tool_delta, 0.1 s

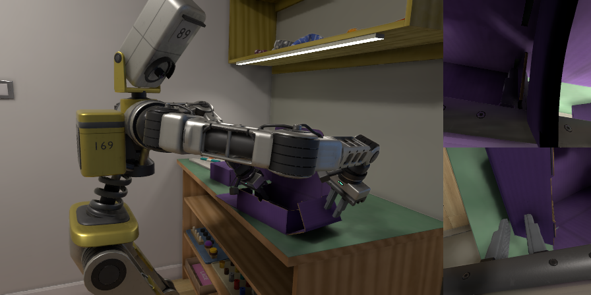R 324 316 843, -13 90 42, -49 -42 76, 23. L 169 379 1117, 56 77 31, -49 0 87, 2. Base. Camera 400, 0 17 99, 100 -2 0

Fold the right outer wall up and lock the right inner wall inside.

R499500500500500500501 L505500508500495501498 B500500500
